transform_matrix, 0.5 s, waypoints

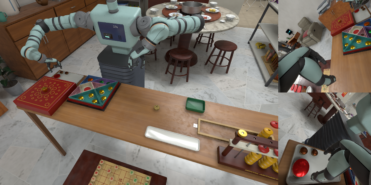R 355 -371 81, 0 0 -100, -85 52 0, 39, tips 12 4 104, 13 74 106, 5 37 62. L 457 293 302, 0 0 -100, -61 80 0, 23, tips 13 -14 104, 12 -65 105, 5 -36 62. Base. Camera 1030 500 727, -68 -23 -70, -32 95 -1
right matrix: -0.524 -0.852 -0.004 0.355 -0.852 0.523 0.002 -0.371 0.000 0.005 -1.000 0.081; gripper: 0.039; thumb: 0.012 0.004 0.104; index: 0.013 0.074 0.106; middle: 0.005 0.037 0.062
left matrix: -0.795 -0.606 -0.002 0.457 -0.606 0.795 -0.002 0.293 0.003 0.000 -1.000 0.302; gripper: 0.023; thumb: 0.013 -0.014 0.104; index: 0.012 -0.065 0.105; middle: 0.005 -0.036 0.062
base: 0.000 0.000 0.000

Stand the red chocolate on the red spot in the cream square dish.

right matrix: -0.501 -0.865 -0.001 0.358 -0.865 0.501 -0.005 -0.399 0.005 -0.002 -1.000 0.060
left matrix: -0.796 -0.605 -0.002 0.457 -0.605 0.796 -0.002 0.293 0.003 0.000 -1.000 0.302
